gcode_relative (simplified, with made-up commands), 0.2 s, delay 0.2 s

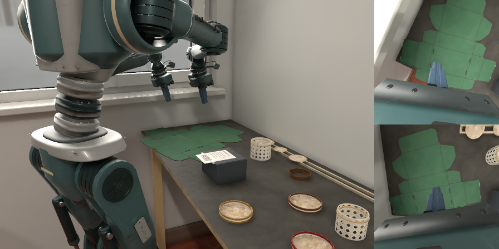R 593 25 193, 22 -5 -98, -25 -97 -1, 0. L 534 189 193, 29 -6 -96, -24 -97 -1, 0. Base. Camera -416 -701 454, 74 61 -29, 63 -78 -2

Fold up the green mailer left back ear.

T1 G91 G1 X0.3 Y0.7 Z-20.5 A0.0 B0.0 C0.0 S0.3
T2 G91 G1 X-0.1 Y-0.1 Z-20.5 A0.0 B0.0 C0.0 S0.4
